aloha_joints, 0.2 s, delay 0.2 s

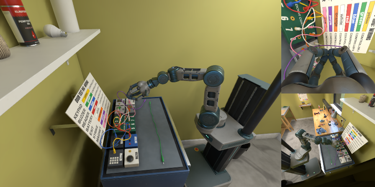R joints -26 69 2 107 -25 15 36, 681 -173 1168, 82 -20 -53, 20 -78 59, 6, tips 0 -12 157, 13 0 157, 0 12 157, -13 0 157. Torso joints 595. Base. Camera 771 561 1676, -19 -81 -55, -97 23 -1
[-0.456, 1.201, 0.040, 1.871, -0.439, 0.259, 0.624, 0.04, 0.000, -0.012, 0.157, 0.013, 0.000, 0.157, 0.000, 0.012, 0.157, -0.013, 0.000, 0.157, 0.595, 0.000, 0.000, 0.000]

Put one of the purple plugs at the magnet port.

[-0.202, 1.051, 0.258, 1.551, -0.607, 0.394, 0.634, 0.00, 0.000, 0.014, 0.138, -0.026, 0.000, 0.125, 0.000, -0.027, 0.124, 0.027, 0.000, 0.124, 0.595, 0.000, 0.000, 0.000]
